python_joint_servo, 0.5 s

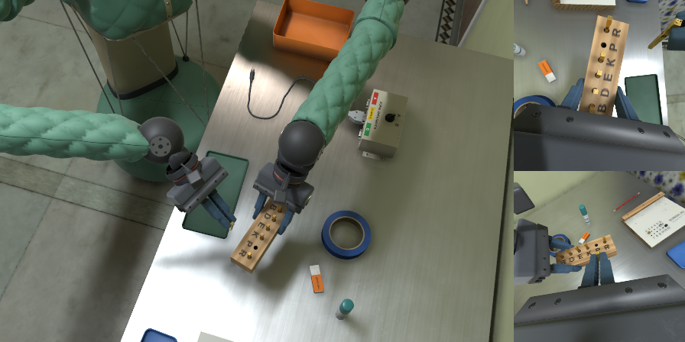R joints 117 47 -115 113 -121 47 -115, 867 -158 195, 73 23 -64, 31 -95 0, 5. L joints 91 26 -85 89 91 -65 -2, 891 -69 122, 22 -44 -87, -90 -44 0, 52. Torso joints 531. Camera 1224 -324 1194, -37 25 -89, 52 85 1
right.servo_j([2.038, 0.819, -2.009, 1.969, -2.114, 0.824, -2.004])
right.gripper.move(0.005)
left.servo_j([1.582, 0.460, -1.489, 1.551, 1.582, -1.133, -0.033])
left.gripper.move(0.052)
torso.move(0.531)

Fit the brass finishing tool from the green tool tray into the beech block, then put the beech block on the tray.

right.servo_j([1.981, 0.844, -2.014, 1.888, -2.103, 0.488, -2.256])
right.gripper.move(0.000)
left.servo_j([1.580, 0.462, -1.488, 1.552, 1.582, -1.130, -0.034])
left.gripper.move(0.038)
